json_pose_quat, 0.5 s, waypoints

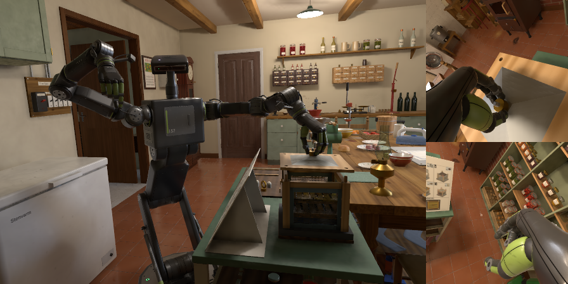R 376 -358 487, 0 0 -100, 100 0 0, 22, tips 15 21 124, 15 72 125, 6 43 74, -10 40 66, -21 39 60. L 726 235 288, -1 1 -100, -96 -28 0, 16, tips 15 -30 124, 24 -61 126, 6 -61 125, -10 -43 56, -22 -42 51. Base. Camera 1416 -597 514, -85 50 -17, 52 85 -4
{"right": {"position": [0.376, -0.358, 0.487], "rotation": [0.001, -0.707, -0.707, 0.000], "gripper": 0.022, "thumb": [0.015, 0.021, 0.124], "index": [0.015, 0.072, 0.125], "middle": [0.006, 0.043, 0.074], "ring": [-0.010, 0.040, 0.066], "little": [-0.021, 0.039, 0.060]}, "left": {"position": [0.726, 0.235, 0.288], "rotation": [0.002, -0.799, 0.602, 0.006], "gripper": 0.016, "thumb": [0.015, -0.030, 0.124], "index": [0.024, -0.061, 0.126], "middle": [0.006, -0.061, 0.125], "ring": [-0.010, -0.043, 0.056], "little": [-0.022, -0.042, 0.051]}, "base": [0.000, 0.000, 0.000]}

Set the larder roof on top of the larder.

{"right": {"thumb": [0.015, 0.022, 0.124], "index": [0.016, 0.072, 0.125], "middle": [0.006, 0.044, 0.074]}, "left": {"position": [0.725, 0.234, 0.275], "rotation": [0.011, -0.796, 0.605, 0.002], "gripper": 0.002, "thumb": [0.017, -0.047, 0.119], "index": [0.023, -0.051, 0.123], "middle": [0.006, -0.055, 0.123], "ring": [-0.010, -0.042, 0.056], "little": [-0.021, -0.042, 0.051]}}
